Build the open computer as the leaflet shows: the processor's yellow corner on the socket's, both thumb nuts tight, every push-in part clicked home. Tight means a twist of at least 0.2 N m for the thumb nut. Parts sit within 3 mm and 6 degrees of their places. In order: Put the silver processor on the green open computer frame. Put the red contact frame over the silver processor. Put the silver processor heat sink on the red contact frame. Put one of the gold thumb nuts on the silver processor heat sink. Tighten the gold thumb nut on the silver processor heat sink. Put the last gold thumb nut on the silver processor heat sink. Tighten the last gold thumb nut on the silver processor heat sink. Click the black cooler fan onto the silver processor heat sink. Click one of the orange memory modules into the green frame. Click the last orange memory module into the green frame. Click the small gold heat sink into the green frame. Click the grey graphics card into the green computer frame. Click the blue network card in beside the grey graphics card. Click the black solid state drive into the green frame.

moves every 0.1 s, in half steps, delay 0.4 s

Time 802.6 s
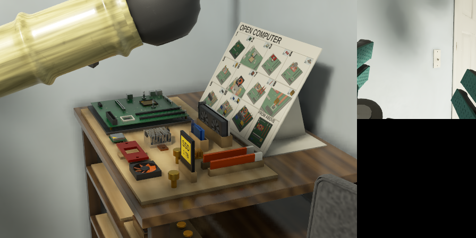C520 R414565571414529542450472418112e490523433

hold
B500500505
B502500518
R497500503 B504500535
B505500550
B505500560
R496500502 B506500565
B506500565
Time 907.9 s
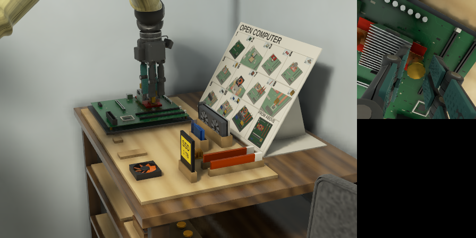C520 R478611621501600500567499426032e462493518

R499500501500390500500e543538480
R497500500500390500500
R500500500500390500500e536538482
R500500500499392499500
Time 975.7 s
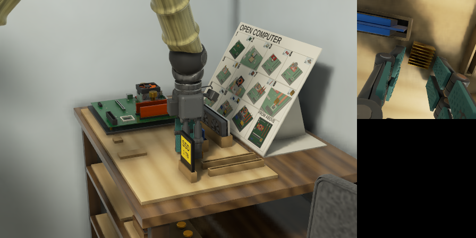C520 R502625543499600500526500403043e468473477

R500500500500500500460
R499500501500500500473
hold
hold
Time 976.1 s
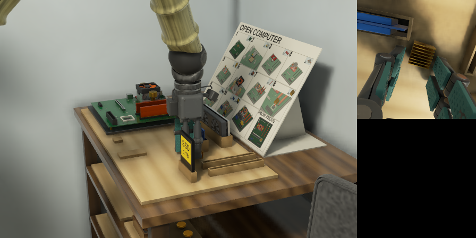C520 R502626543499600500526500403036e468473477

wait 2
R499490499
R499474499
R491474497
R479490494
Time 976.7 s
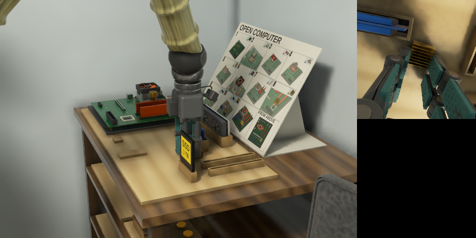C520 R502626543500600500526500403027e468473478

R479510494e496498502
R489522497e506508508
R497522497
hold
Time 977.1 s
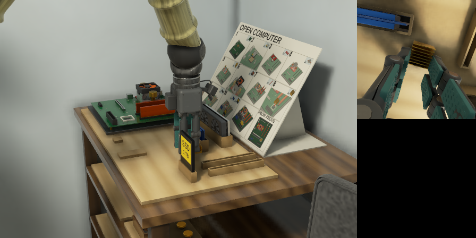C520 R500622542499600500526500403027e467471475

hold
hold
hold
R499500501500498500515
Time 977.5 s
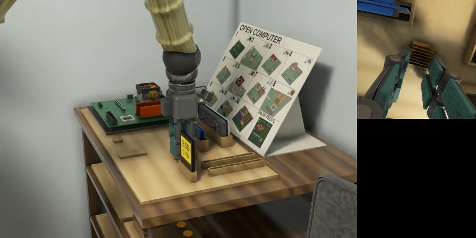C520 R498626541499600500526500403027e467472477

hold
hold
R500500500
R501488501
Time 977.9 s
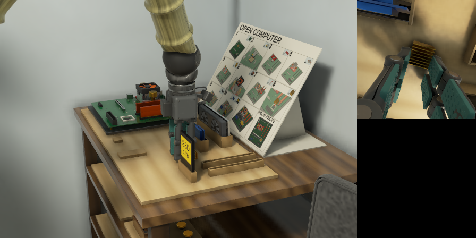C520 R498626541499600500526500403027e467472477

R504466501
R510450504
R519448507
R521464506
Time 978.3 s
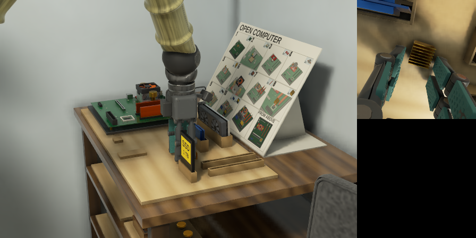C520 R498625541499600500527500404042e467472477

R517490505
R510504504
hold
hold
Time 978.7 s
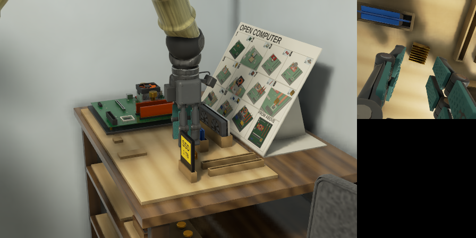C520 R501615542500600500527500404042e465469472

hold
hold
R500514500500500497500e506506505
R501528499e509512514
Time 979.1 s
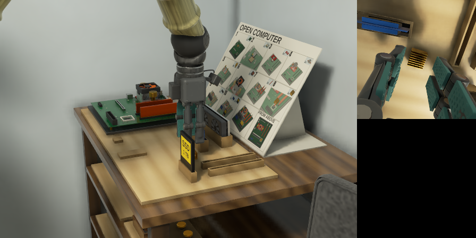C520 R503616543499600500527500404042e466469472

R501534499
R500534500
R499528501
R499522499
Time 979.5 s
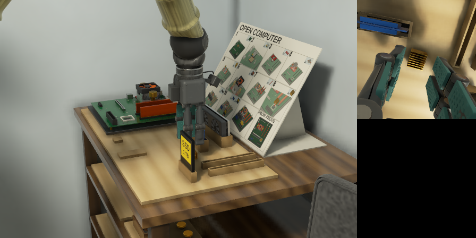C520 R503618543501600500527500404042e467470473

R499512499
hold
hold
hold
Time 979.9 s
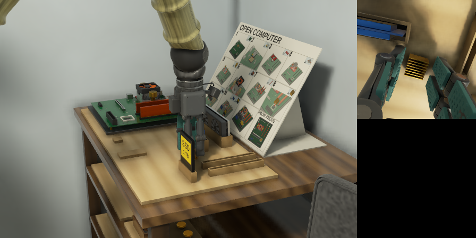C520 R503625543501600500527499404042e469473477

hold
R499500501500500500460
R499500501500500500460
R500500500500500500461
R500500500
hold
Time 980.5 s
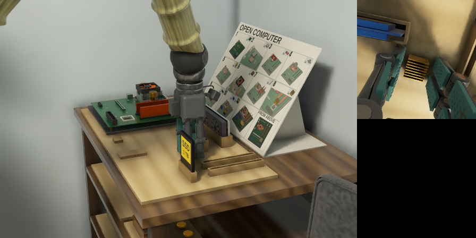C520 R503625543501600500527500404042e469474477

hold
R496490504
R490474510
R475460529500498500500
R455454556500496500500
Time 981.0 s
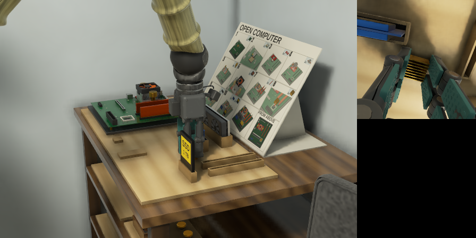C520 R503626543501600500527500404027e469474477

R440458575500496500500e464482535
R432462587500496500500e464486541
R430466588500494500500e463490545
R430466588501494501500
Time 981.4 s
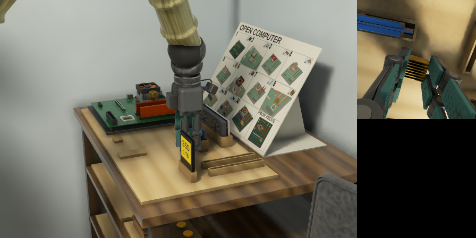C520 R501621546501600500527500404027e466471477

R427466588501496501500
R426468590501496501500
R428474591501496501500e465502552
R429486590501496501500e469510556
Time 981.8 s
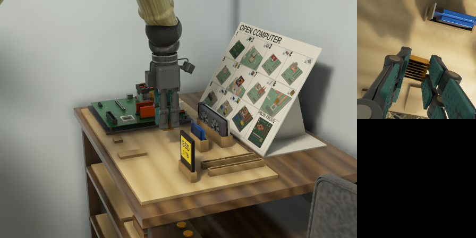C520 R487612563501600499531499405027e457467487

R437508578500496500500e473518560
R451534561500496500500e482526560
R469548539
R485548519
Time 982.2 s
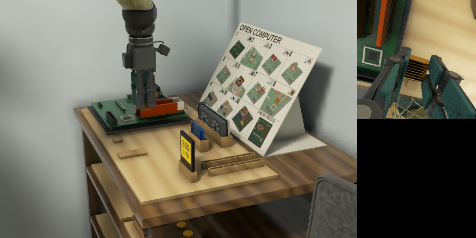C520 R469605585501600500534500406027e446467502

R496534504
R499514499503500500500
R499502499
hold
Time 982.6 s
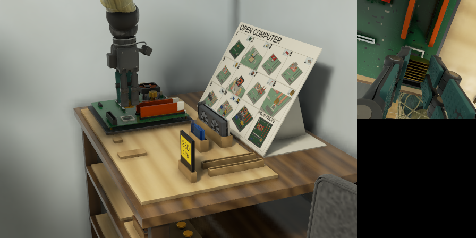C520 R460611597501600499536499407027e443471511

hold
R500502500
R500506500
R500510500
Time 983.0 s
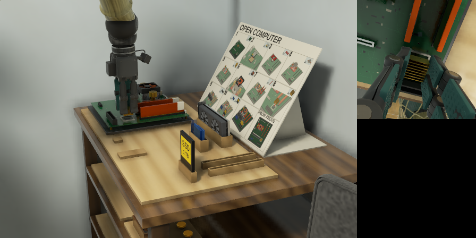C520 R460615597501600500536500407027e443473514

R500512500
R499512499
R499510499
R500510500
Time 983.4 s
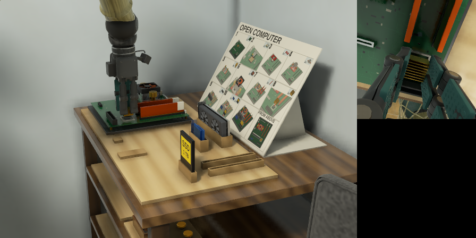C520 R460616597501600500536500407027e443474515

R500512500
R500514500
R500520500
R500524500
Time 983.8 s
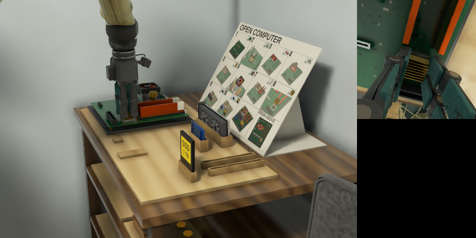C520 R460619597501600500536500407027e444475516

R501500501
hold
hold
hold
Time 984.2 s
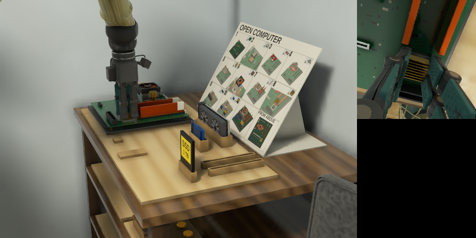C520 R460619597501600500536500407027e444475516

hold
hold
R499498501
R499496501
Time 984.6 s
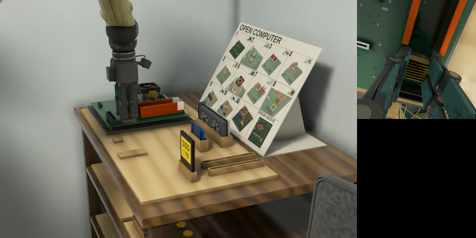C520 R460619597501600500536500407027e443475516

hold
R499496501500498500500
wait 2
R499502499500500500500
hold
R500502500
hold
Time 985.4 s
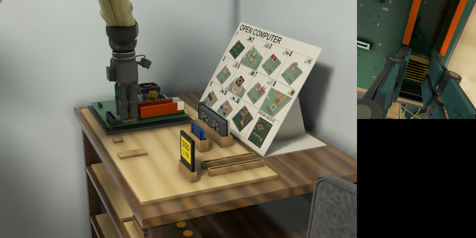C520 R460619597501600500537500407027e443475516

R500502500500500500511
hold
hold
hold
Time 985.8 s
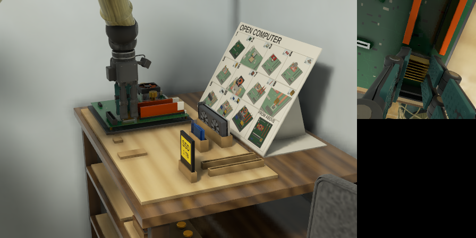C520 R460619597501600500537500407027e443475516

R500490500
R500466500
R504448498500496500500
R518440492500486500500
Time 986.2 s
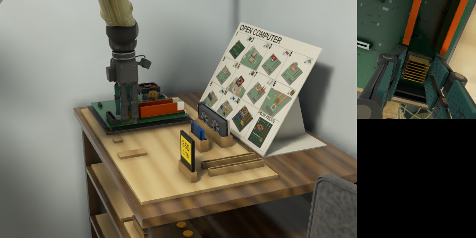C520 R460619597501600500537500407038e443475516

R542448482499470499500
R576468470499446501500e577510433
R602484459499428501500e607530419
R615492452500422500500e611540415
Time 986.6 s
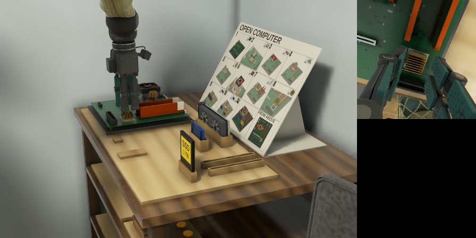C520 R461610597501600500541500409038e443471510

R612494452500420500500e601546417
R609492455499420499500e591550418
R609494455499420499500
R610494453500420500500
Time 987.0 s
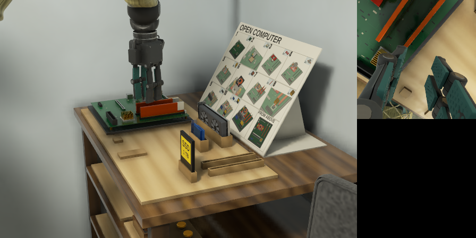C520 R478605590500600500574500433038e457473498

R603498455500426500500
R589500461499436499500e551550446
R569508471499448499500
R545516482499466499500
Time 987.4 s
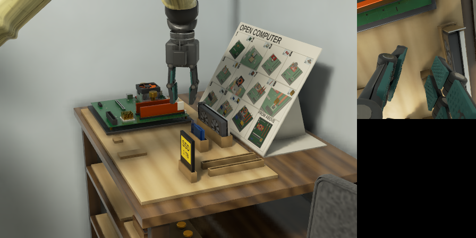C520 R503603579500600500599500488038e478484480

R522518491499482499500
R506508497
R500500500501498499500
hold
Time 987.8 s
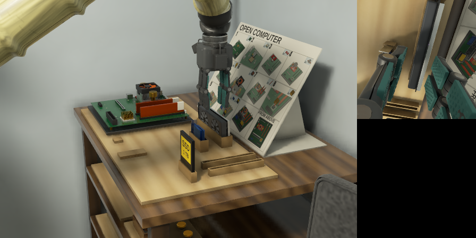C520 R522605571499600499594501534038e491497467

hold
R482484508500512500504
R462470517500526500500
R430474530500546500500
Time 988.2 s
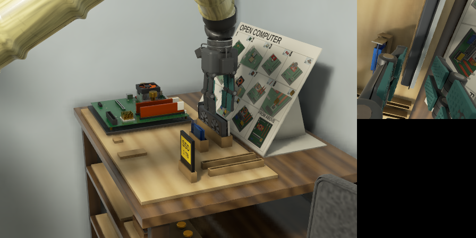C520 R523606570500600500593500537038e491498467

R404490541500566500500e449450554
R391502548500578500500e440446567
R385504548500582500500e429446576
R385504548500582500500
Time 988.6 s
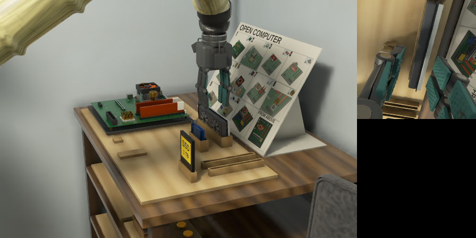C520 R515602574500600500598500518042e487492470

R385504548499582501500
R388504548500580503500
R392506547501578501500e406462576
R406508541500568500500e414472567
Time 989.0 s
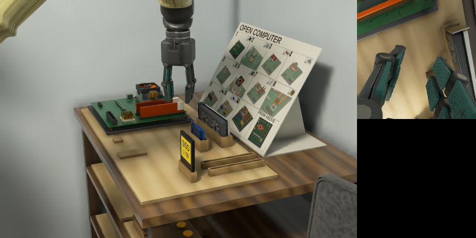C520 R494603583501600500594499466042e476482482

R422512533500556500500e427484557
R447520521501538501500
R469522512501522501500
R487514505501510501500
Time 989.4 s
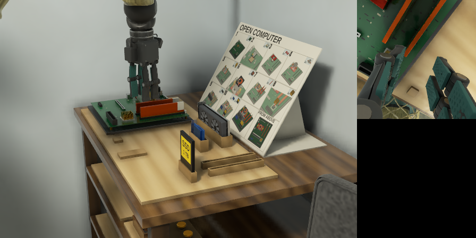C520 R468604594501600499554499416042e450471504

hold
hold
hold
R494508495501498493500
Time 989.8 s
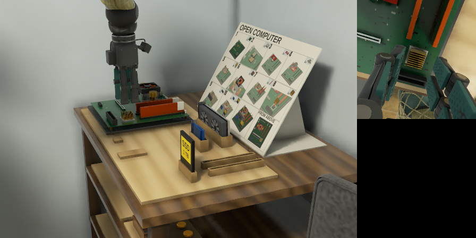C520 R460608598500600500536500407042e442471510

R488518492504498487500
R487524493504500490500
R493526496
R500528497501500499500
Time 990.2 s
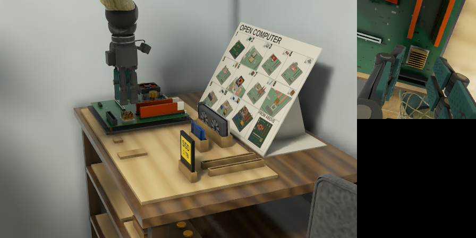C520 R460609598501600500536500407042e442471510

R501522499
R499510499
hold
R500500500
